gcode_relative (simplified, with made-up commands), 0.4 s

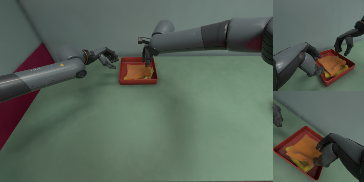R 712 -54 115, -11 13 -99, 99 11 -10, 30, tips 17 23 124, 26 70 124, 6 70 124, -15 70 121. L 674 114 138, 10 -64 -76, -96 12 -23, 33, tips 17 -22 123, 26 -71 125, 6 -71 125, -15 -71 121. Base. Head 0 49. Camera 128 0 537, 66 0 -75, 0 -100 0

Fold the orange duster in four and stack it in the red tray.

T1 G91 G1 X-8.6 Y25.3 Z-27.7 A-6.5 B3.1 C-0.9 S30.4
T2 G91 G1 X0.0 Y0.0 Z0.0 A0.0 B0.0 C0.0 S32.5
